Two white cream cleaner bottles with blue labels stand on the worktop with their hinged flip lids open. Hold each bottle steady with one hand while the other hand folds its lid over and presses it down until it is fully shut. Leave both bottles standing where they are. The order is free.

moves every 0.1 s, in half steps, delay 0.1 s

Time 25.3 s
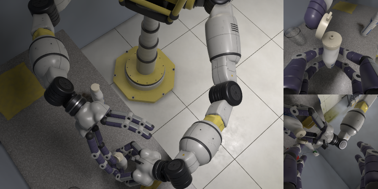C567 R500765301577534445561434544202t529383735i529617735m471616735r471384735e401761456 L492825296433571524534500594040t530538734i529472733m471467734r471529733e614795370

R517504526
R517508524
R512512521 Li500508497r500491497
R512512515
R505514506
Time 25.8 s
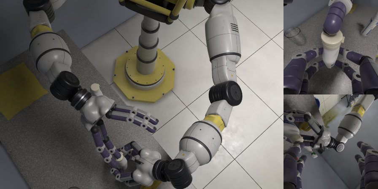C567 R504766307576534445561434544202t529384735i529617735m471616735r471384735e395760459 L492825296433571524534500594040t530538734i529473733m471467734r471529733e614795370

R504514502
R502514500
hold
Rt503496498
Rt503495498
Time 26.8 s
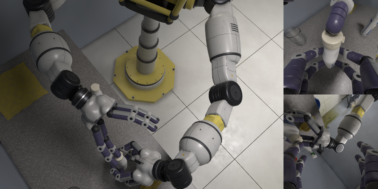C567 R505765307577534446561434544202t531380733i529617735m471616735r471384735e395760459 L492825296433571524534500594043t530540734i529471733m471466734r471531734e614795370

R489448507t498503501 L519480494t500517500i500476501m500481500r500523500
R485452512 L537466488t500526500i500466501m500471500r500533500
R477456515t499502501 L552448482t500533500i500460501m500464500r500539500
R472458517e481478514 L558438482t500528500i500467500m500468500r500532500
R468462520e478476517 L558434480t500515500i500479500m500480500
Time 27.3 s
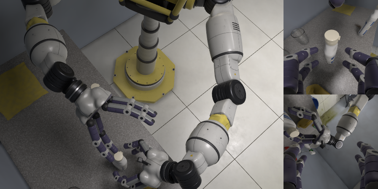C567 R501752310577534446561433544202t529383734i529617735m471616735r471384735e394753461 L500816294433570524534501594116t530574735i529432735m471431735r471569734e617791370

R468466520e476480519 L556432480r500509500
R468468522 L554426482
R466466522 L549422485
R468466522 L545420487
R468468520 L541424487
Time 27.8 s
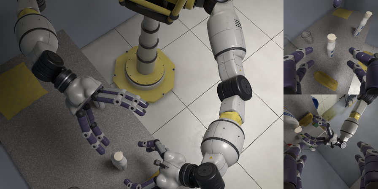C567 R492743316577534445561434544202t529383735i529617735m471616735r471384735e387748466 L514797289433570524534500594140t530583735i529418734m471418735r471582734e619779369

R474474517 L531436489
R479480512 L521454492
R491490507 L510476497
hold
hold
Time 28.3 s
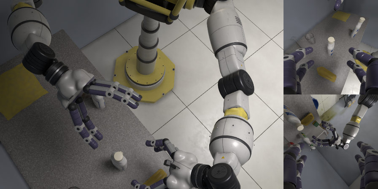C567 R487738319577534446560433544202t529383735i529617735m471616735r471384735e383746469 L521784286433570524534500594140t530583735i529418734m471418735r471582734e617767369

hold
hold
hold
L500502500
hold
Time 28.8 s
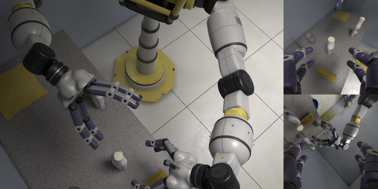C567 R487738319577534446560433544202t529383735i529617735m471616735r471384735e383746469 L521785286433571524534500594140t530583735i529418734m471418735r471582734e616767369

L500502500
hold
hold
hold
hold
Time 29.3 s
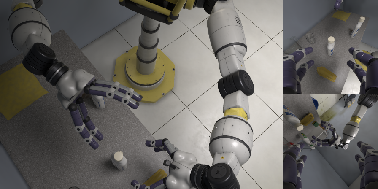C567 R487738319577534446560433544202t529383735i529617735m471616735r471384735e383746469 L521785286433571524534500594140t530583735i529418734m471418735r471582734e616768369

hold
hold
hold
hold
hold
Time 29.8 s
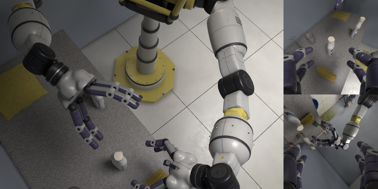C567 R487738319577534446560433544202t529383735i529617735m471616735r471384735e383746469 L521785286433571524534500594140t530583735i529418734m471418735r471582734e616768369

hold
hold
hold
hold
hold
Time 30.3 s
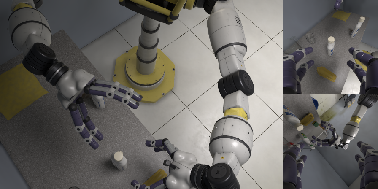C567 R487738319577534446560433544202t529383735i529617735m471616735r471384735e383746469 L521785286433571524534500594140t530583735i529418734m471418735r471582734e616768369

done
